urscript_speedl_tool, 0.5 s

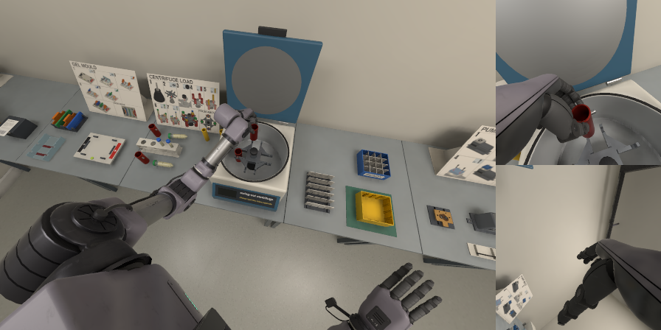R 394 537 -80, 91 24 35, 1 -83 56, 96, tips 15 -12 123, 26 105 124, 5 106 125, -16 106 122, -40 102 103. L 26 664 514, 37 93 -6, -16 0 -99, 30, tips 15 -23 124, 22 -69 125, 5 -68 125, -12 -43 56, -28 -40 51. Base. Camera 930, 0 90 43, 100 0 0

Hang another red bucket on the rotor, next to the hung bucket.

speedl(in_tool([0.000, 0.000, 0.000, 0.00, 0.00, 0.00]), a=5) # right
rq_move(0) # right
set_thumb([0.000, 0.000, 0.000]) # right
set_index([0.000, 0.000, 0.000]) # right
set_middle([0.000, 0.000, 0.000]) # right
set_ring([0.000, 0.000, 0.000]) # right
set_little([0.000, 0.000, 0.000]) # right
speedl(in_tool([0.010, 0.004, 0.057, -0.04, -0.01, 0.09]), a=5) # left
rq_move(214) # left
set_thumb([0.000, 0.000, 0.000]) # left
set_index([0.000, 0.000, 0.000]) # left
set_middle([0.000, 0.000, 0.000]) # left
set_ring([0.000, 0.000, 0.000]) # left
set_little([0.000, 0.000, 0.000]) # left
set_base([0.000, 0.000, 0.000])
